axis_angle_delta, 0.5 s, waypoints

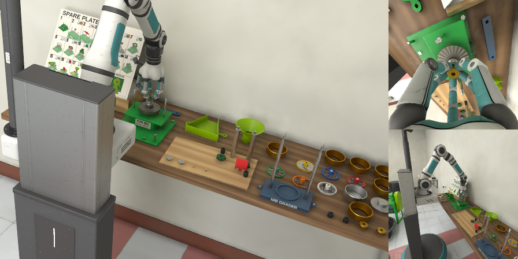R 539 4 144, 1 0 -100, 26 -96 0, 21, tips 0 -18 146, 18 -6 146, 11 15 146, -12 15 146, -17 -7 146. Base. Camera -1106 -655 1119, 82 22 -53, 34 -93 13

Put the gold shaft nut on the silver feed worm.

position: 0.1 0.0 -0.2; rotation: 0.00 0.00 -1.00 59.9; gripper: 0.6; thumb: 0.0 1.0 -0.6; index: -1.2 0.4 -0.6; middle: -0.9 -1.4 -0.9; ring: 0.9 -1.4 -0.9; little: 1.1 0.5 -0.6
base: 0.0 0.0 0.0
